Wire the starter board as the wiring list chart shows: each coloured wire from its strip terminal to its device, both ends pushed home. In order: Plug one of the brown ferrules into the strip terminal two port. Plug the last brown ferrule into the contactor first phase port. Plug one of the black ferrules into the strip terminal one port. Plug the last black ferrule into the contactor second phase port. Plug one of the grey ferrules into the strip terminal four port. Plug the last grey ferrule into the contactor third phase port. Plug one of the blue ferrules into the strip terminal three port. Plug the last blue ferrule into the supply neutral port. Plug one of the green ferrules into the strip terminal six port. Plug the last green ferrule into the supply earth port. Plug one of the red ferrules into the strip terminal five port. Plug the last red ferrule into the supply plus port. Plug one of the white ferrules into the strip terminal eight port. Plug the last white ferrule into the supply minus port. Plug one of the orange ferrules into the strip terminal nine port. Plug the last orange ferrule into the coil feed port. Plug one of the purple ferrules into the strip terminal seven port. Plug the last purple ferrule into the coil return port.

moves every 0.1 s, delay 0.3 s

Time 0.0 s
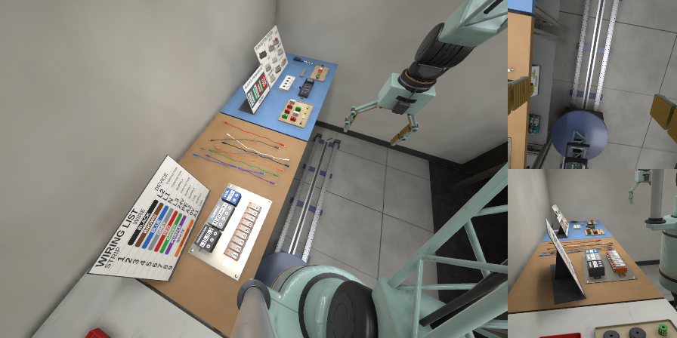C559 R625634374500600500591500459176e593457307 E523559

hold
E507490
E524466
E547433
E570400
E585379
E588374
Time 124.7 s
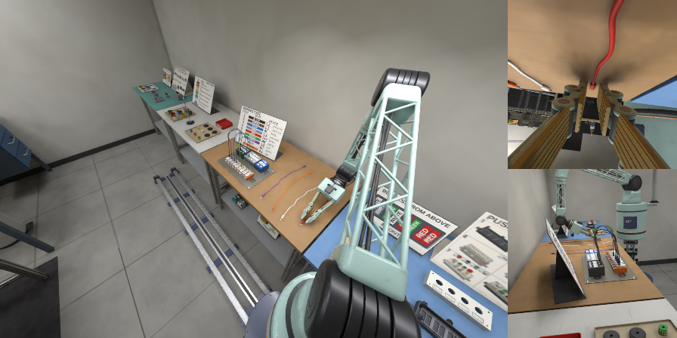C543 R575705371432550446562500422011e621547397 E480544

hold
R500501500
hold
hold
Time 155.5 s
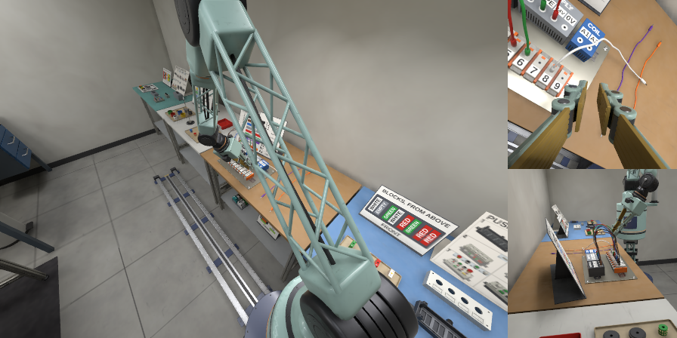C543 R500670439555581521582453467018e482498373 E480544

R544508503472489492500
R543508502471489495500
R543508502471490497500
R544509502471490500500
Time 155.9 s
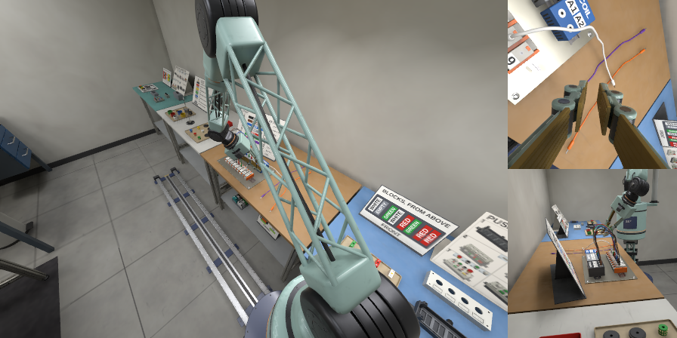C543 R518673439564577500577436505018e490507384 E480544

R544508502471491503500
R544507502471491506500
R543508502471492509500
R543511501472492512500
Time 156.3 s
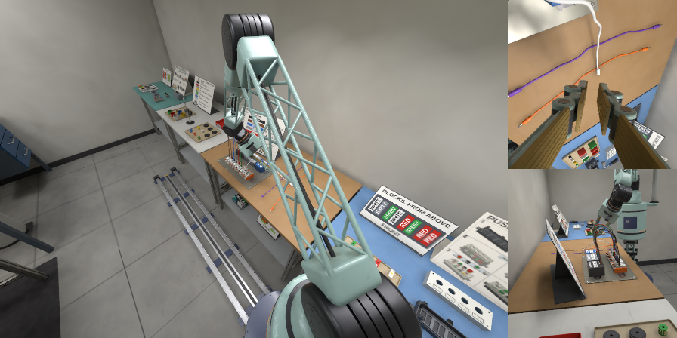C543 R538676440564573474574451546018e502517396 E480544

R543514501474493514500
R536520500479494513500
R525528499487496509500
R514528498494498504500
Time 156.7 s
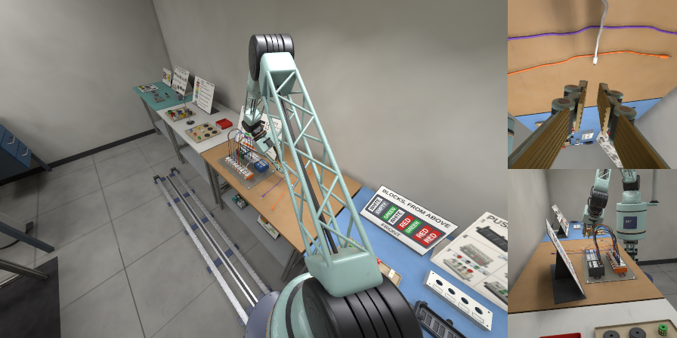C543 R554680440556570455574484566018e520529406 E480544

R506522497498499501500
R502513499
hold
hold
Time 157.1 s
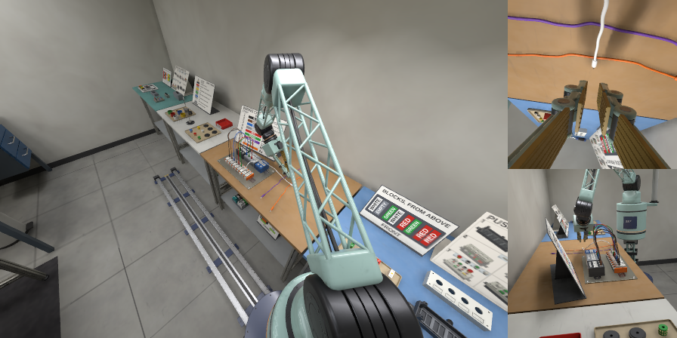C543 R561691440550568446573500569018e528540412 E480544

hold
R500502499
R502509498
R503517496499500499500
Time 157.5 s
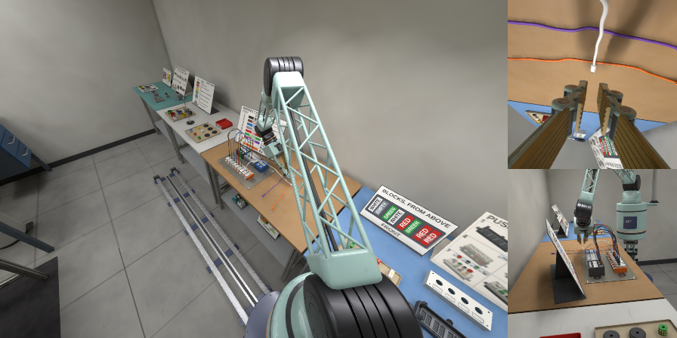C543 R561692440551568447572500569018e528541413 E480544

R504523494
R504524494499500498500
R504518495
R502512497500500500500
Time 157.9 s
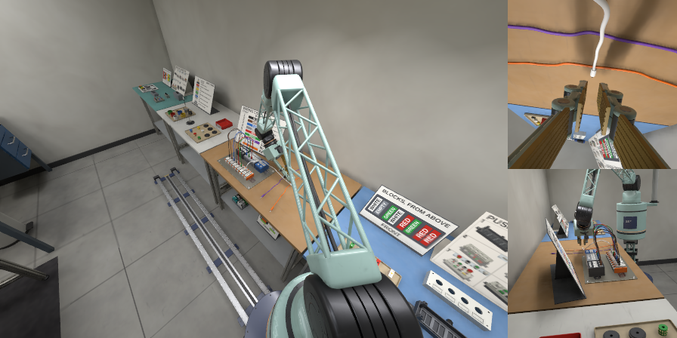C543 R562698438551567446572500569018e528546414 E480544

hold
hold
R500500500
R500500500500500500482
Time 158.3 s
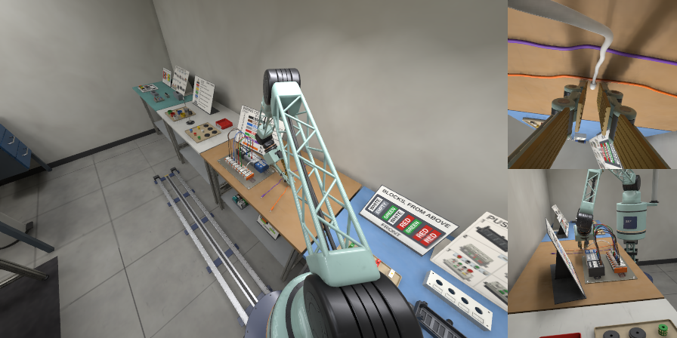C543 R563703436552566446573500569018e528550416 E480544

hold
hold
hold
hold
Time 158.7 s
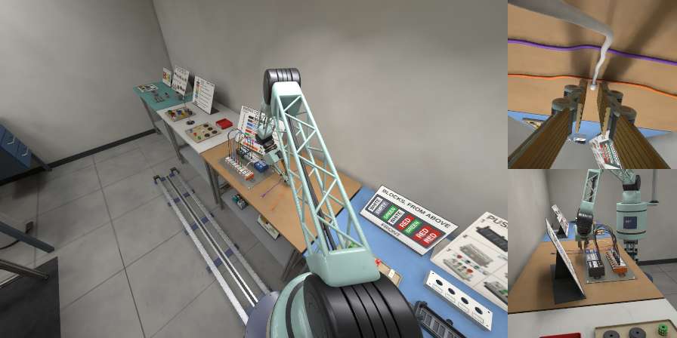C543 R563703436552566446573500569009e528550416 E480544

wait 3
R501494499
R501486499500500501500
R497475501502503508500
R491468504504506517500
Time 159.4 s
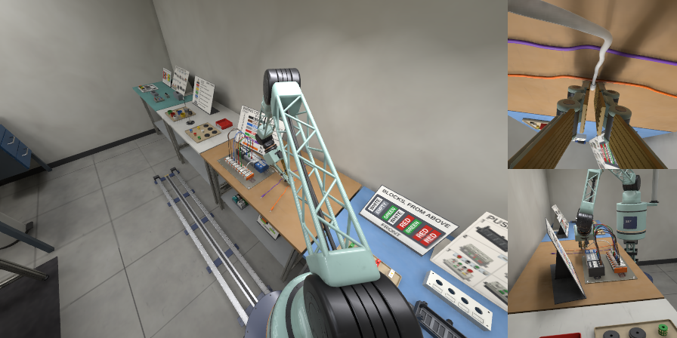C543 R564702436552566446572500569008e528549415 E480544

R482467508507509528500
R475471513511511536500
R472474517513512538500
R472475519516511536500
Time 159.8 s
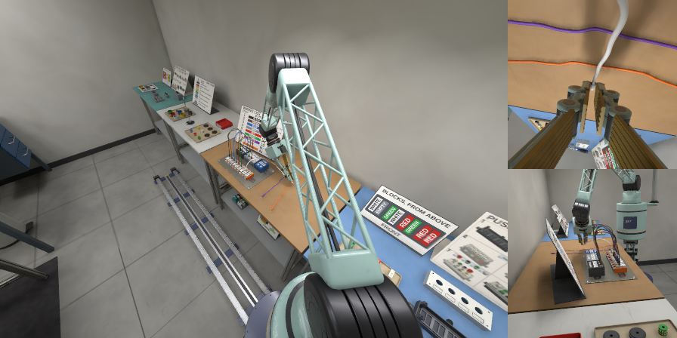C543 R560691438535578448575510566008e536532410 E480544

R472476519517511533500
R472476518519510529500
R472477519520509524500
R472477519520508520500
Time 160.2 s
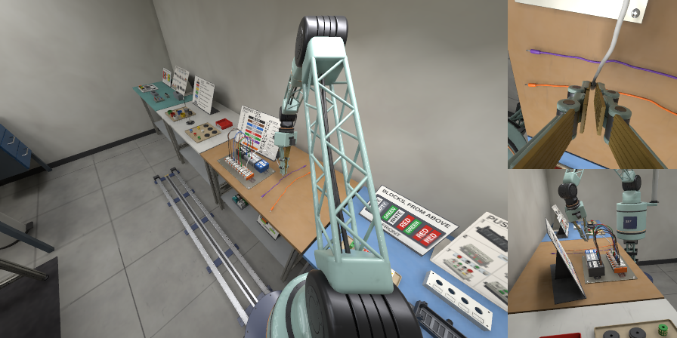C543 R548681445489593465573532561008e554512399 E480544

R473477519520507515500
R474477518520506511500
R474477517520506508500
R475479517518505503500
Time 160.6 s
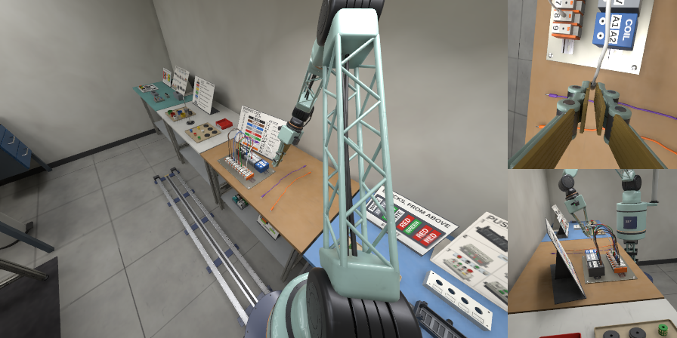C543 R534671453460592496570533563008e560498389 E480544

R476480517517504499500
R475480516516503497500
R476485517515503496500
R475494519513502494500
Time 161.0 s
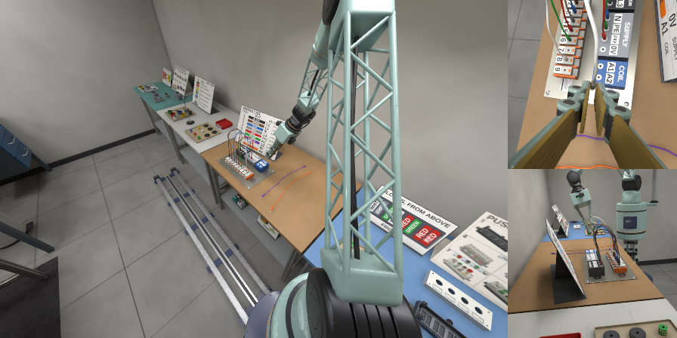C543 R524662460459589522573518566008e556488381 E480544

R474509521510502494500
R476529522506501496500
R480544521504501498500
R485547518
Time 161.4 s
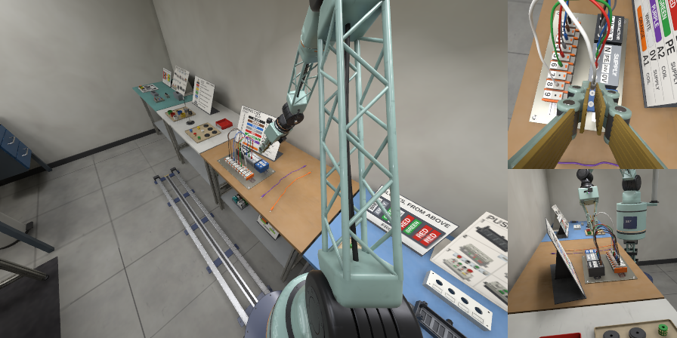C543 R515660467465587535575503566008e545485379 E480544

R490538512
R495524507
R498513503
R500504500
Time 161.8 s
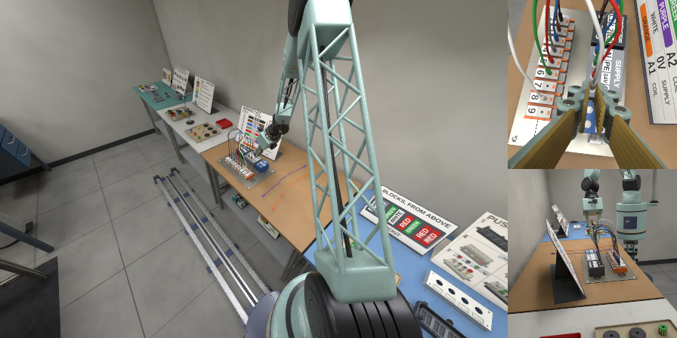C543 R508680474467587538576500565008e539499390 E480544

hold
hold
hold
R500501501500500499500
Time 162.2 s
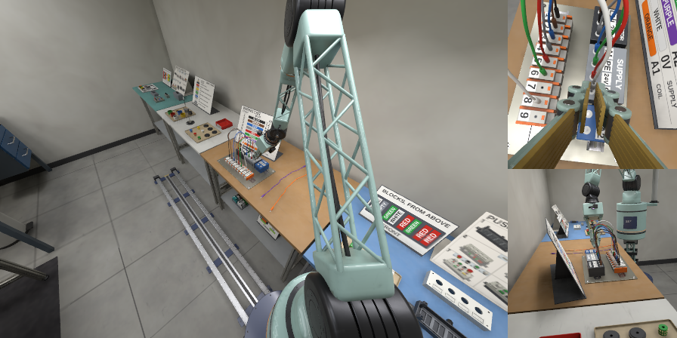C543 R508681475467586539576500565008e539501392 E480544

R500503500500500498500
R500505500501500498500
R500506500
R500506500
R500505500
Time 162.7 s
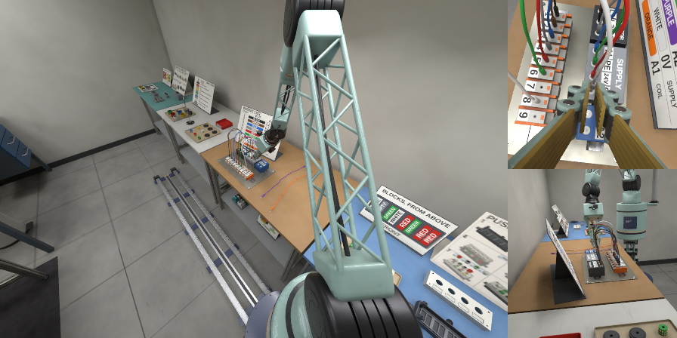C543 R508682475469587538576499565008e538502393 E480544

R500505500
R500506500
R500508500
R500509500
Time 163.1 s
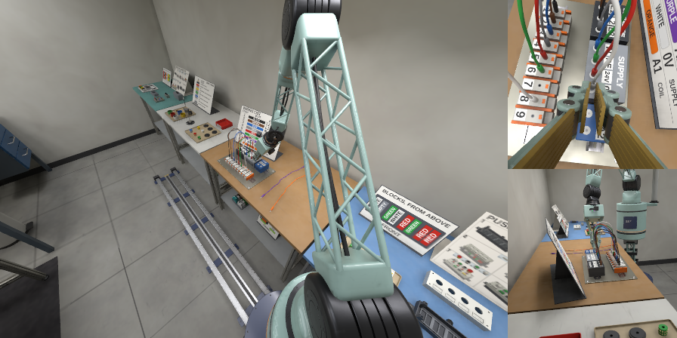C543 R508685475469587539576498565008e537504394 E480544

R500508500
R501510499
R501512499
R500513499
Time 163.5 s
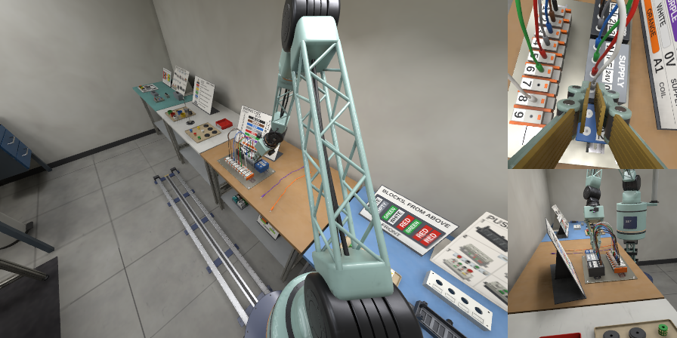C543 R508686475468586540576498565008e538505395 E480544

R500511500
R500510499
R500510499498500498500
hold
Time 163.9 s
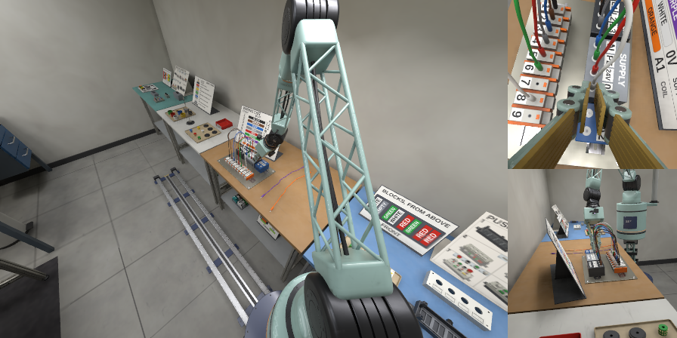C543 R508688475468586541576497565008e538506396 E480544

hold
R500505500
R501501500498500499510
R501500500
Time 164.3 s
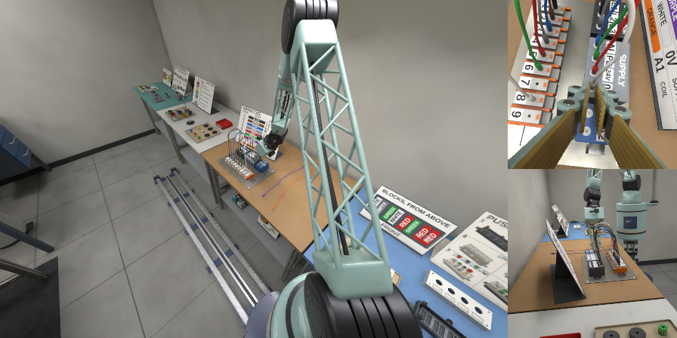C543 R508688475468586541576497565008e538506396 E480544

hold
hold
R500499500
R502493497
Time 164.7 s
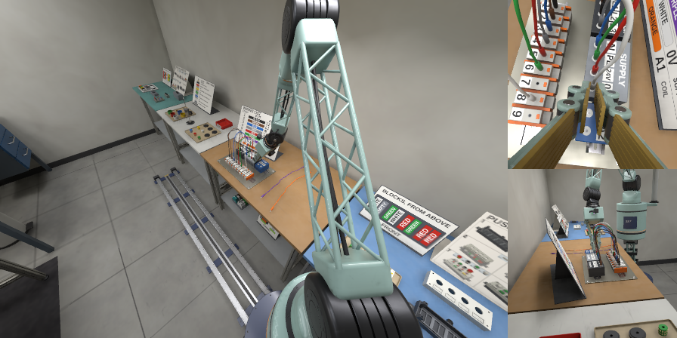C543 R508688475468586539576498565015e538506395 E480544

R504487494
R509477488499502502500
R514472483496505506500
R519471478493509512500
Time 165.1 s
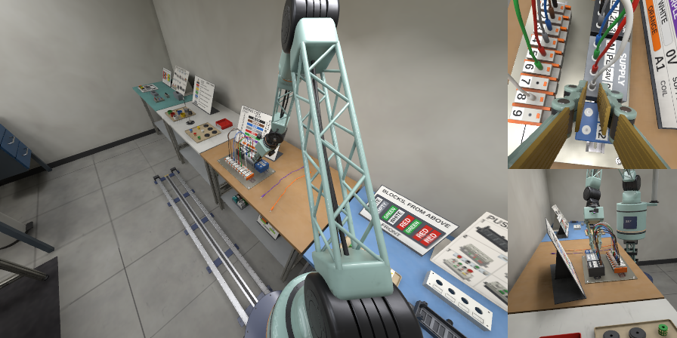C543 R509686474469587539576497565018e538503393 E480544

R521476475489512517500
R521484472486513519500
R519490471483513520500
R517496470481513520500
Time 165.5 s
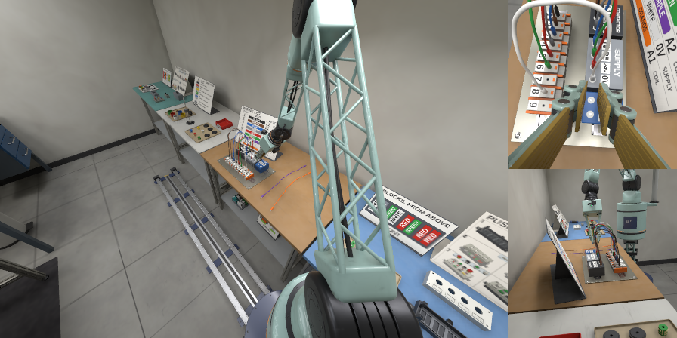C543 R516673465462585537583514554019e548494387 E480544

R515502468477512519500
R513506464474511518500
R511509463472509517500
R511510461470508515500
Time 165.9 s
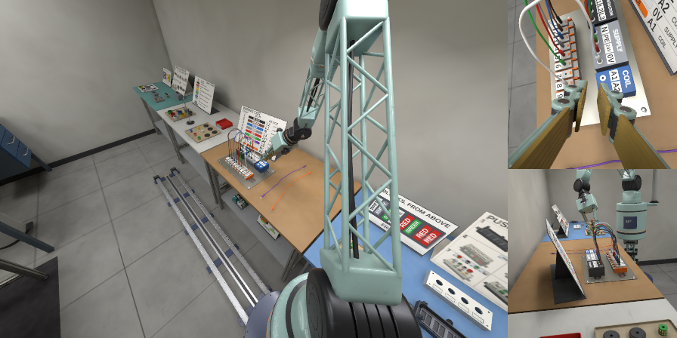C543 R522670454448581528584543533018e563494386 E480544

R510511460468507512500
R511511461466506509500
R511512461465504506500
R511511461464502502500
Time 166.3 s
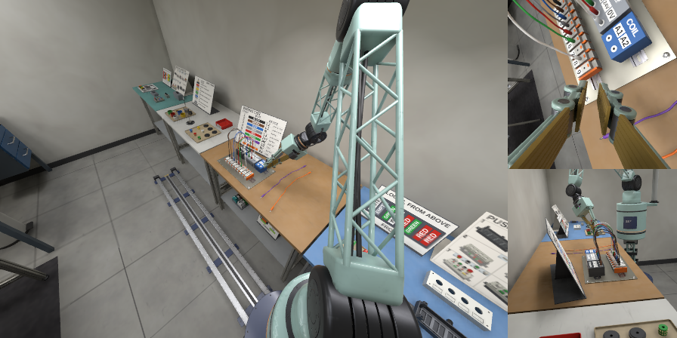C543 R527673439434575507575567499019e575502390 E480544

R511511461463500498500
R511511461463497493500
R512512461463495489500
R510514461464494484500
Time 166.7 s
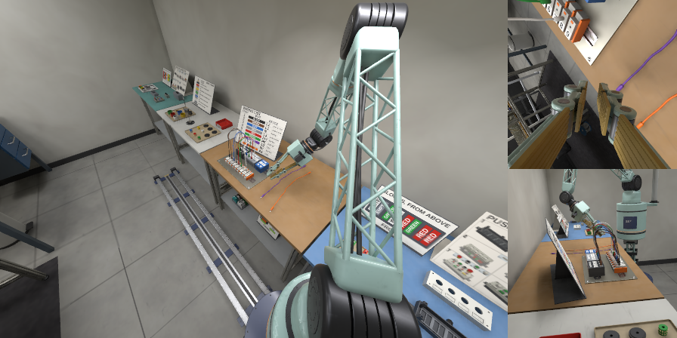C543 R532678421429565474569558457018e581515397 E480544

R509518463466492481500
R506525470474492484500
R503530479484494489500
R501526487492496494500
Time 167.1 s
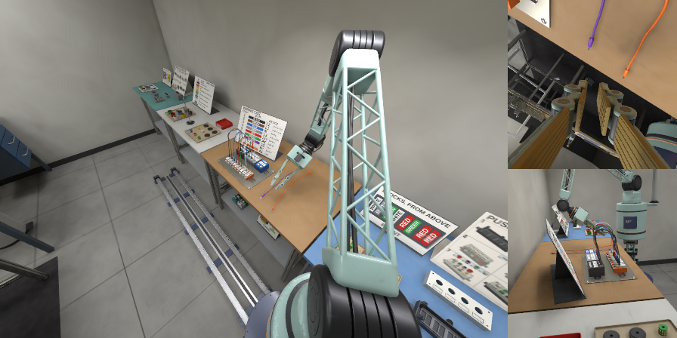C543 R536682407440557444578523441019e575529406 E480544

R498519494
R499511498
hold
hold
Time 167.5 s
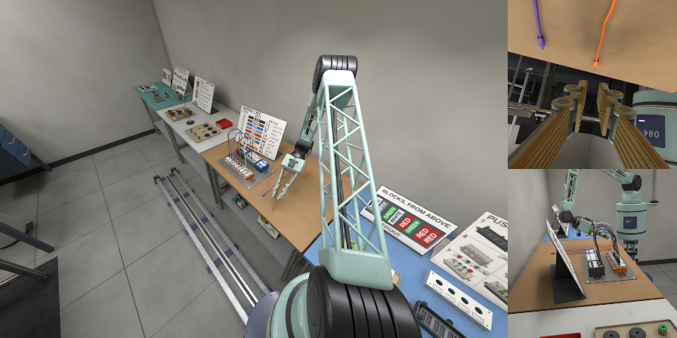C543 R537694399452551429583500444018e570542413 E480544

hold
R497507496500500500500
R494515492
R492522489
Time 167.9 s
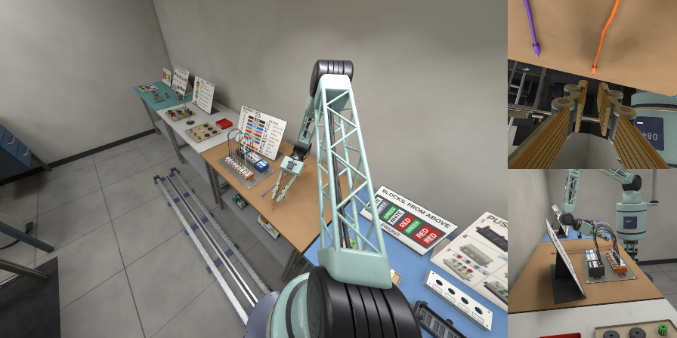C543 R536695399452551429583500445019e570543413 E480544

R493522488
R494517491500500500500
R496510495
hold
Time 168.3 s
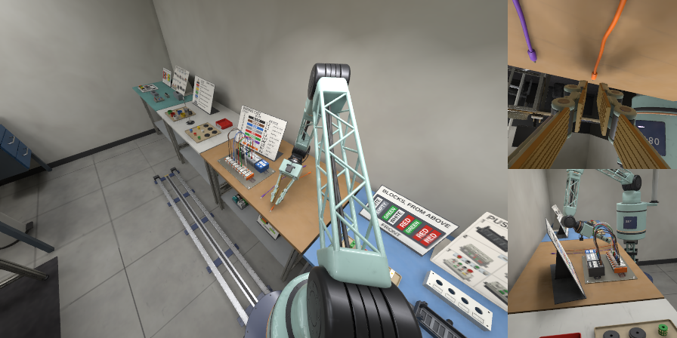C543 R534701396452551428583500445018e568549415 E480544

hold
R500501499500501500491
R500502499500501500491
R500502500500500500492
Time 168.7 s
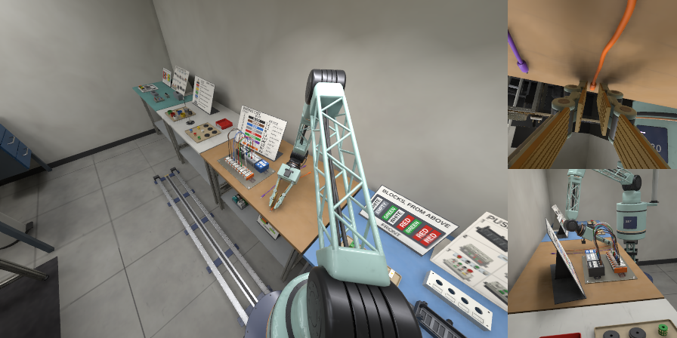C543 R533705394452550428583500445018e568551416 E480544

R499501500500500500495
R499501500500500500495
hold
hold
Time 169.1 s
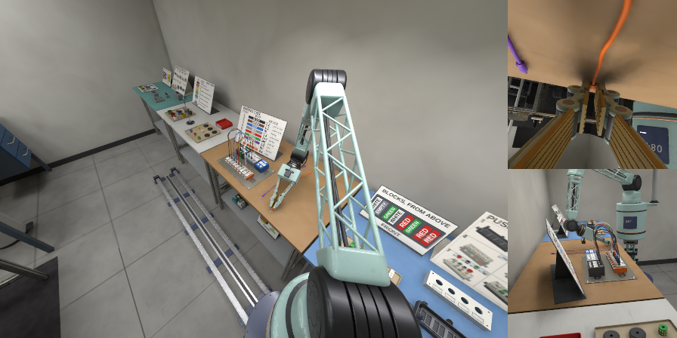C543 R533705394452550428583500445009e568551416 E480544

hold
R499494499
R498486497501500499500
R496473491500498496500
